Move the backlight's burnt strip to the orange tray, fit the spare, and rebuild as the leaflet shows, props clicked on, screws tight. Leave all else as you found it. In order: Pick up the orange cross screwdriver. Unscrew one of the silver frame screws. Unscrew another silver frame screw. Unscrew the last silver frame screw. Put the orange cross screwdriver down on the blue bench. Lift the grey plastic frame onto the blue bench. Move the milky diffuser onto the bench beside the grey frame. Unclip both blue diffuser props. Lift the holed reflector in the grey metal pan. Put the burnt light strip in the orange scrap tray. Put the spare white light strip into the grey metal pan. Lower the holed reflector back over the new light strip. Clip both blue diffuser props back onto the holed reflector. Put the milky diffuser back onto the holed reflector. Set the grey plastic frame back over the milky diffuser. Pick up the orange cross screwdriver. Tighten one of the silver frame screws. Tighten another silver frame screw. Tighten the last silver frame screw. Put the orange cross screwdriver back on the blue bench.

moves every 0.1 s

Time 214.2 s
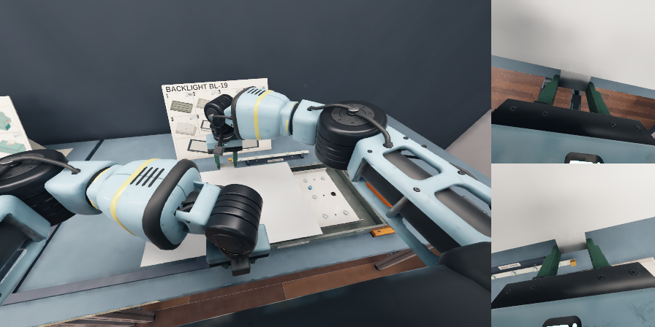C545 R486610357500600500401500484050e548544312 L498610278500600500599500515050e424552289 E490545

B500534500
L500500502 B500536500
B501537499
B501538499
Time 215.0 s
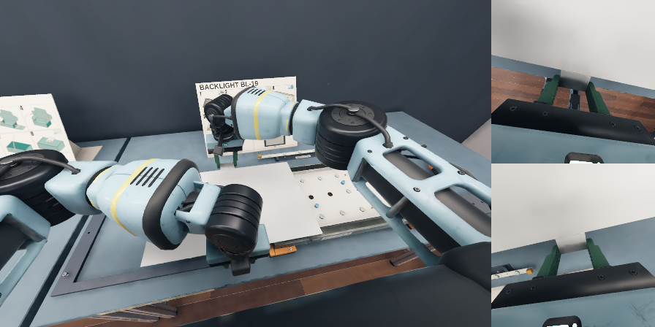C545 R486610357500600500401500484050e549543312 L498610278500600500599500515050e424552289 E490545

B501538499
B500538500
B500537500
B500536499
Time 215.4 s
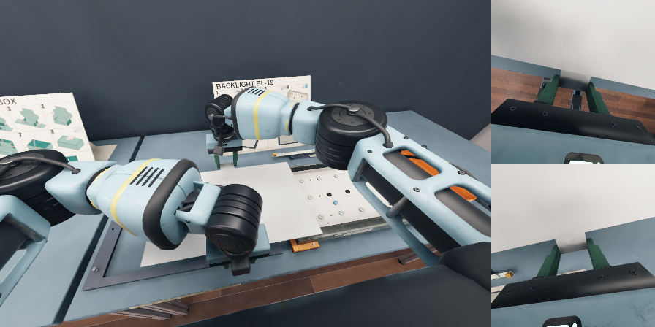C545 R486610357500600500401500484050e549544312 L498610278500600500599500515050e424552289 E490545

B500534499
B501532500
B501531500
B500529499
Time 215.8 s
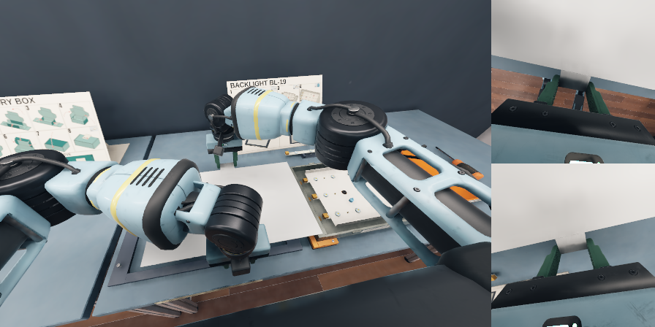C545 R486610357500600500401500484050e548543311 L498610278500600500599500515050e424552289 E490545

B500526499
B500523500
B500520500
B500517500
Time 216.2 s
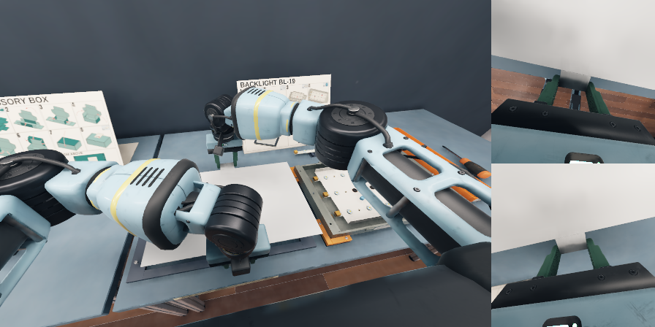C545 R486610357500600500401500484050e548543311 L498610278500600500599500515050e423552289 E490545

B500515500
B500512500
B500508500
B500505500
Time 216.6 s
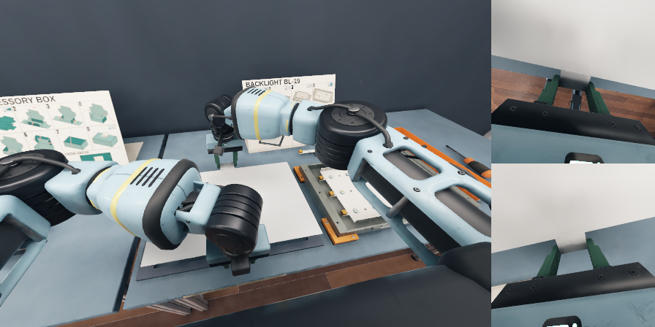C545 R486610357500600500401500484050e547543311 L498610278500600500599500515050e423552289 E490545

hold
hold
R501502499 L500501502
R500511499 L499511502
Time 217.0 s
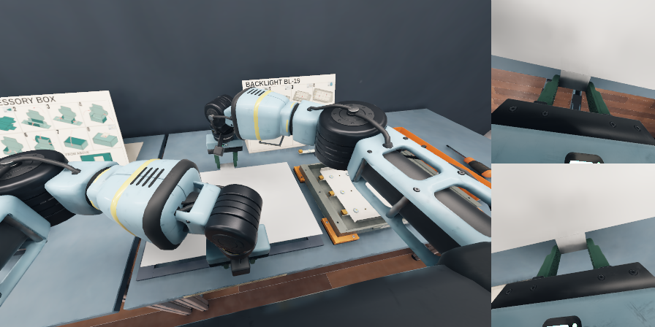C545 R486610357500600500401500484050e547544311 L498611278500600500599500515050e422552289 E490545

R498522499 L498522502
R498528499500500500500 L498527502
R499527499 L499526502
R500521499 L500520502
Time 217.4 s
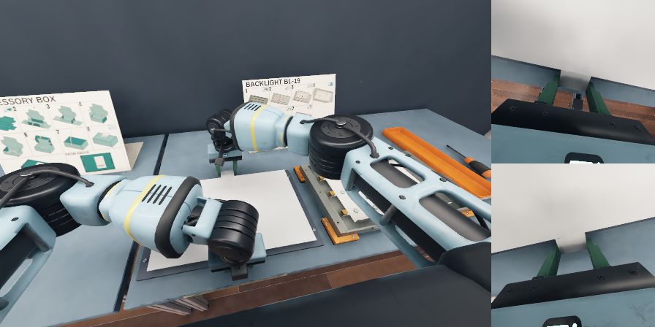C545 R485621357500600500401500485050e545549310 L497622278500600500599500515050e421558288 E490545

R500514499 L501514502
R500508499 L501507502
hold
hold
hold
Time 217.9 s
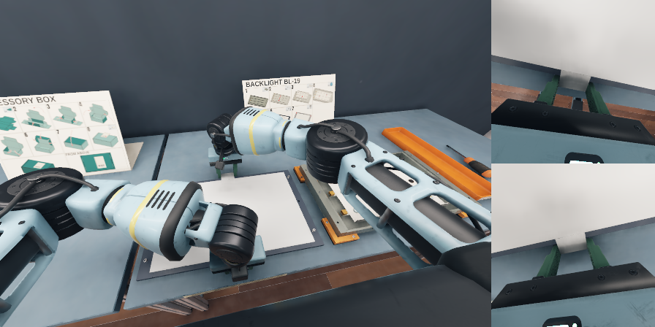C545 R485624357500600500401500484050e544552310 L497625278500600499599500515050e421561287 E490545

R500501499500500500512 L500501501500500500512
hold
hold
L501501501
hold
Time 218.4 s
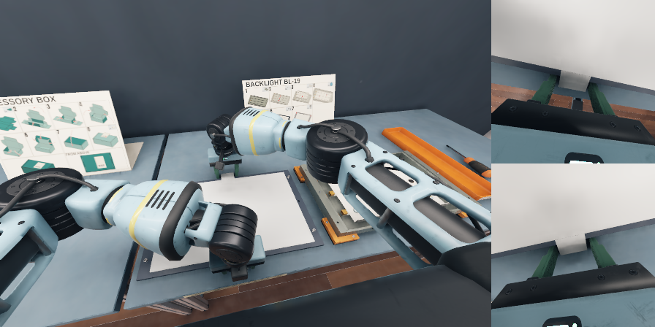C545 R485624357500600500401500484062e544552310 L497625278500600499599500515062e421561287 E490545

hold
R500492500 L500494501
R500479500 L500481501
R504465497500502500500 L500466501500502500500e499477503
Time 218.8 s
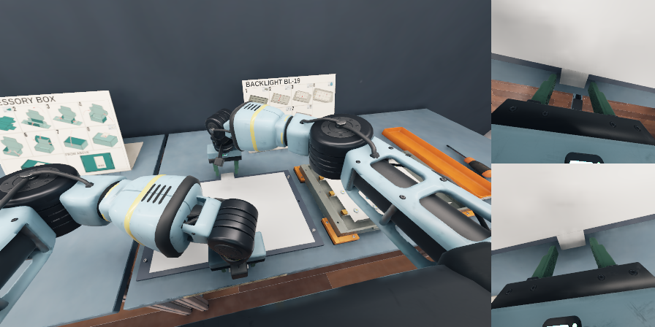C545 R485618356500600500401500485062e545549310 L497619278500600499599500515062e421559287 E490545

R509456490500506500500 L498454502500505500500
R517461482500512500500 L495460507500511500500
R526481471499519500500 L493480512500519500500
R532496464499524500500 L491494517500524500500
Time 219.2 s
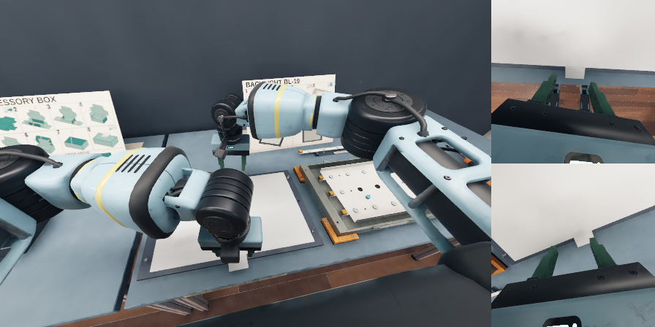C545 R494606347500600501400500507062e559539313 L495606282500600500600500493062e418549288 E490545

R537501458499527500500 L489498519500527500500
R541500454499530500500e553486495 L488499521500530500500
R542500453499530501500e550487492 L488500521500530501500
R540500455499529500500 L488499519500528501500
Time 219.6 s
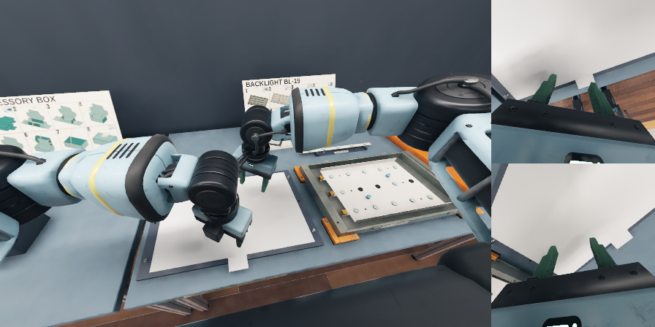C545 R511605327499600501412499548062e582533311 L490605291500600499588500452062e413548286 E490545

R532501464499523500500 L491499515500523500500e493496497
R521501475499516500500 L494499511501516500500e495495498
R511501486498509500500 L497501505501508500500
L499501502
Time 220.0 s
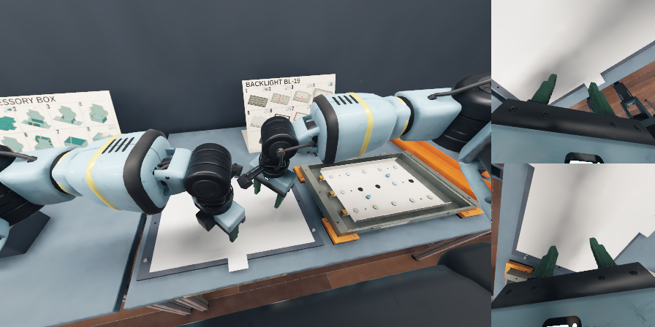C545 R519605318499600500424499565062e593531308 L487605295500600500576500435062e411547286 E490545

hold
L500500500500500500500
R500501500
B500499500
B500497500
